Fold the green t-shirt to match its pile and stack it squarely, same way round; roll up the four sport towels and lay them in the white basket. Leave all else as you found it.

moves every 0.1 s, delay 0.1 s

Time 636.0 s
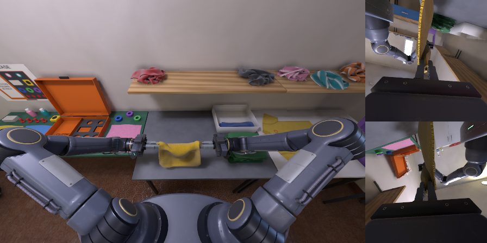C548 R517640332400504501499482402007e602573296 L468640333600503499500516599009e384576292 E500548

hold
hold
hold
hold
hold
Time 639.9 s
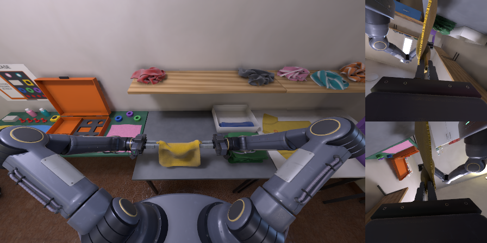C548 R516640334400504501498468405007e601573298 L468640334600504500499531595009e385576294 E500548

R501501507482501499500 L499501507480499500500
R500501507481501499500 L499501507481499501500e503501505
R500500507481501500500 L499500507481499501500
R500500507482501500500 L499500507481499500500
R500500508482501499500 L499500507481499500500
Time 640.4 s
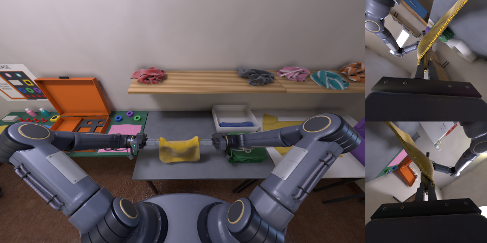C548 R516641338400504501497437422007e598573301 L468641339600505500497562578009e388576297 E500548

R500501507482501499500 L499501507481499500500
R500500507481501500500 L500500507481499501500
R501500507481501500500 L500500507481499501500
R500500507481501500500 L499500507481499500500
R500501508481501500500 L499501507481499500500
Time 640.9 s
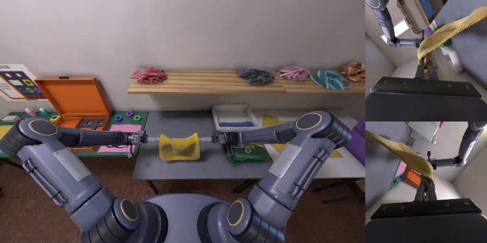C548 R516641343400505501496414449007e595573304 L468642343600505500496586551009e391575301 E500548

R500501508481501499500 L500500507481499500500
R500500507481501499500 L499500508481499501500
R500499507481501500500 L499500508481499500500
R500500507481501500500 L500500508481499500500
R500500508481501499500 L500501508480499500500
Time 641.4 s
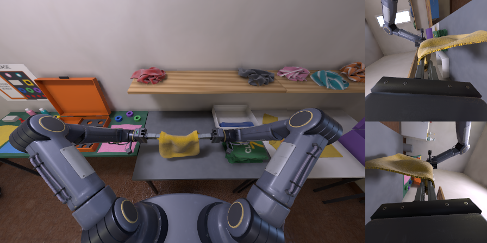C548 R516642347400505500495402482007e591574307 L467642348600505500495598519009e394576304 E500548

R500500508481501499500 L499500507481499501500
R500500508482501500500 L499500507481499501500
R500500508482501500500 L500500508481499500500
R500501508481502500500 L500500508481499500500
R500500508481502499500 L500500508481498500500
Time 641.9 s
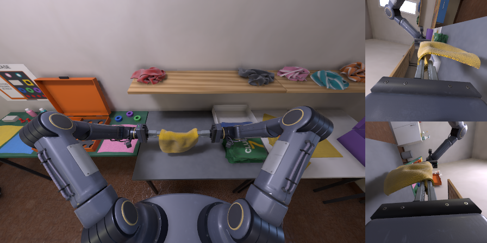C548 R516642352400506500494402517007e588574310 L467643353600506499494598483009e397576308 E500548

R500500508481501499500 L500500507481498500500
R500500508481501500500 L499500507481499500500
R500500508481501500500 L499500509481499501500
R499500508482501500500 L500501509481499501500
R500500507482501500500 L500500507482499500500
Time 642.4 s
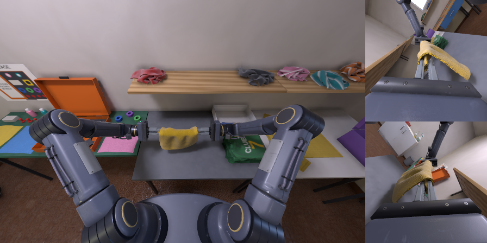C548 R516643357400506500495412548007e586575312 L467643357600507500494588453009e400576310 E500548

R500500506485501500500 L500500505485499500500
R500500504489501499500 L500500504489499500500
R500500502494501499500 L500500502494499500500
hold
hold
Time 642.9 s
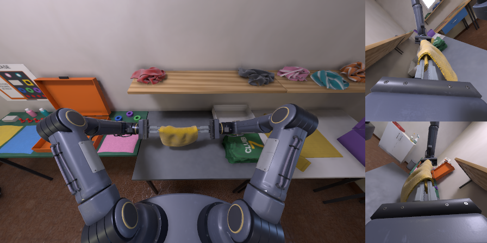C548 R516643360400507501495426567007e584575314 L467644360600507500494574433009e402577312 E500548

hold
hold
hold
hold
hold
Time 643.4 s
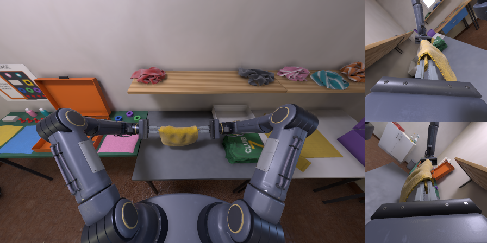C548 R516643360400507501495426567007e584575314 L467644360600507500494574433009e402577312 E500548

hold
hold
hold
hold
hold
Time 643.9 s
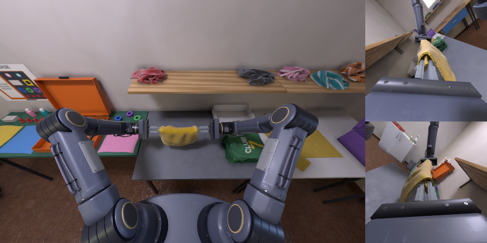C548 R516643360400507501495426567007e584575314 L467644360600507500494574433009e402577312 E500548

L500499499
hold
hold
hold
hold
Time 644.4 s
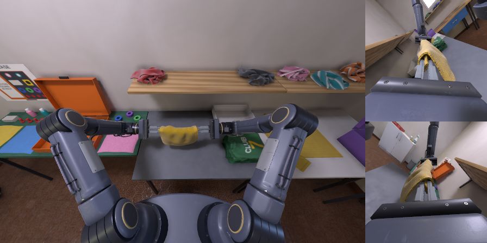C548 R516643360400507501495426567007e584575314 L467643360600507500494574433009e402577312 E500548

hold
hold
hold
hold
hold
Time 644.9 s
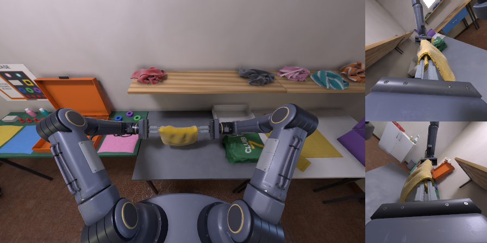C548 R516643360400507501495426567007e584575314 L467643360600507500494574433009e402577312 E500548

hold
hold
hold
R500517494497500499500 L500516494496500502500
R501535487494500496500 L500534488493500504500
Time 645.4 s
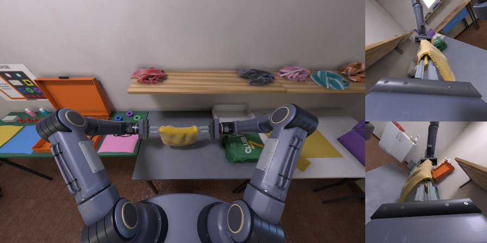C548 R516643360400507501495426567007e584575314 L467643360600507500494574433009e402577312 E500548

R501544479492501493500 L501543479491499507500
R501544471491501489500 L501544470491499511500
R501541464490502487500 L502541464490498513500e499501500
R502540461489502486500 L502540462489497514500
R502537461488503485500 L501538461488497515500
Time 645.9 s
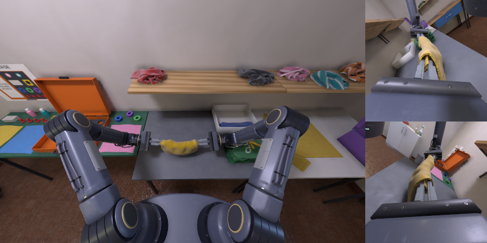C548 R516667346403524501486440579007e583580317 L468667346597524500485560421009e401581314 E500548

R502533464487504484500 L501533463487497516500
R503529467487505484500 L501529466487495516500
R502526470488506485500 L501525470487494515500
R501522474489506486500e494496500 L501522474488494514500
R501518480490506486500 L500518480489494514500
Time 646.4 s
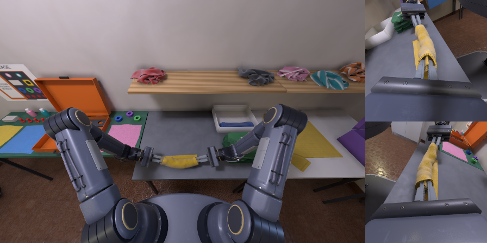C548 R517683329412548501480462591007e580578318 L468683329588548500480537410009e404579315 E500548

R502513487491506488500 L500513486491494513500
R502510491492505490500 L500509491492495510500e515492504
R501506495495503494500 L500505495495497505500e512496505
R500502498
L500500499
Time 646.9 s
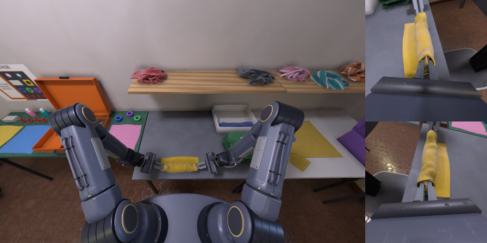C548 R517690323423564500484480597007e576575318 L468690323577564500483520404009e410575316 E500548

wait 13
R500500499500500500510
R499500500500500500508
hold
R500500499
R504499499
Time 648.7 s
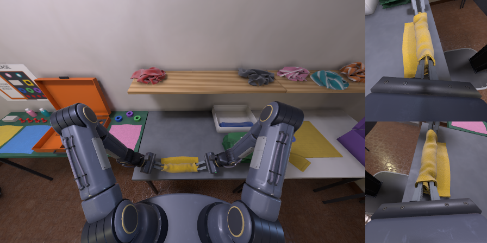C548 R517690323423564500484480597015e576576318 L468690323577564500483520404009e411575316 E500548

R508499499
R511499500
R513498499
R515496499
R516495499500500499506
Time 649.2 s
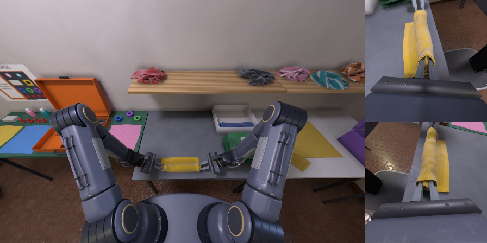C548 R523689323423564500484480597015e578574317 L468690323577564500483520404009e411575316 E500548

R516493499
R515491499500500500518e497491495
R513489500e490490497
R510489500e486491499
R505493500e490495500
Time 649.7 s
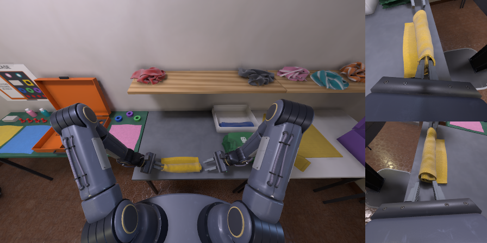C548 R531685323424564500484480597033e575569314 L468690323577564500483520404009e411575316 E500548

hold
hold
hold
R500499499507494500500
R500498499515486499503
R500496499523479499500
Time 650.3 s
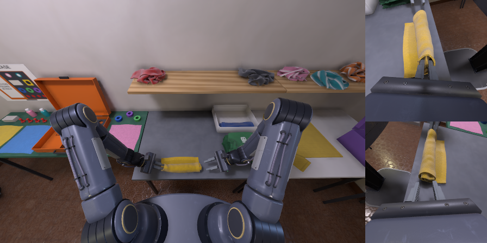C548 R531684323424564500480476595033e574568314 L468690323577564500483520404009e411575316 E500548

R500496499529474499506
R500496498533471499500
R500496498533470499508
R500495499533470498500
R500495499533471498500
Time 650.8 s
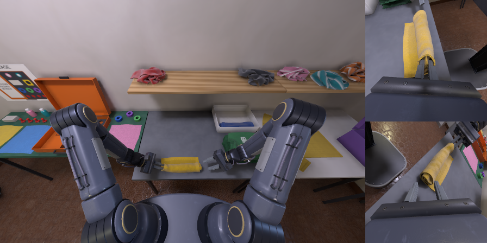C548 R531682323426567499440434545041e579565309 L468690323577564500483520404009e411575316 E500548

R500496499533470499500
R500496499533470499505
R500496499532469498500
R500495498529469498500
R499495498529468497500
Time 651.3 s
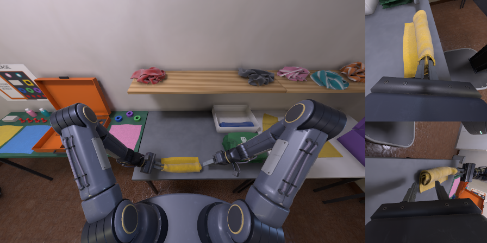C548 R531680323429570499433431472046e583563304 L468690323577564500483520404009e410575316 E500548

R499496498529468497505
R499496498529468497500
R499496498530467497500
R499496498529468498500
R498496498529467498504
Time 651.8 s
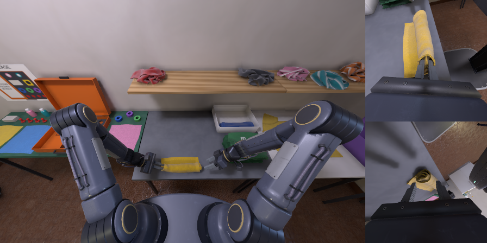C548 R531678322434575498468469411051e586561300 L468690323577564500483520404009e411575316 E500548

R498496498529466497500
R498496498528466497500
R497496498525466497500
R496496497524464496505
R495496497523464495500
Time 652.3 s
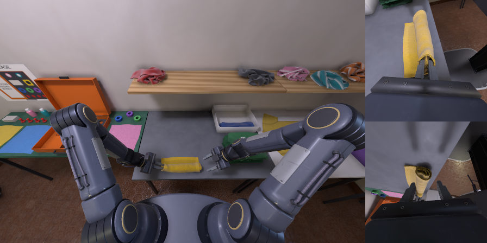C548 R529676321441580498536524410060e588559295 L468690323577564500483520404009e410575317 E500548

R494496497523463495500
R494497498523463496500
R493497498523463496504
R493497497523464496500
R492498497522464495500
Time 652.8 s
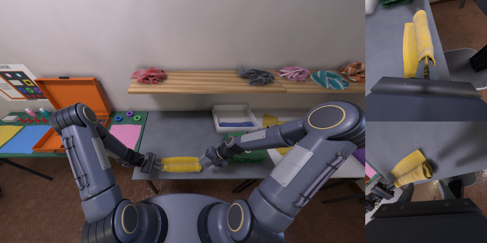C548 R526674320451587496584546471064e585556294 L468690323577564500483520404009e411575316 E500548

R492499498522464493500
R491500498522465490503
R491501498522466487500
R491502497521468486500e454483501
R491502498518473487500e450484499
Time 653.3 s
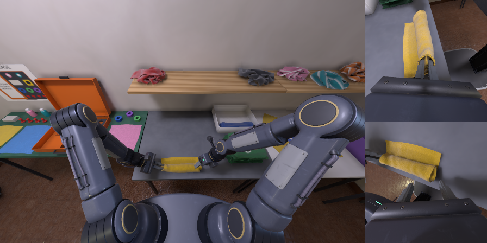C548 R521675320468594506584526547067e569549295 L468690323577564500483520404009e411575316 E500548

R492502498514478489500e446486496
R493501498513480489500e439487491
R492501498513480490503
R490502497513480490500e425495481
R490502497514480490500e425501476
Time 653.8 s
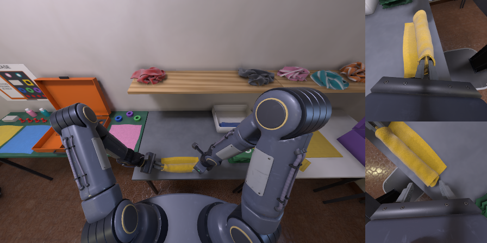C548 R517676319482596521559494581067e535544290 L468690323577564499483520404009e411575316 E500548

R490502498515478489500e426507472
R487503498518473487500e418518462
R484504498520470485500e413530451
R486502497517475487500
R491501498512483492500
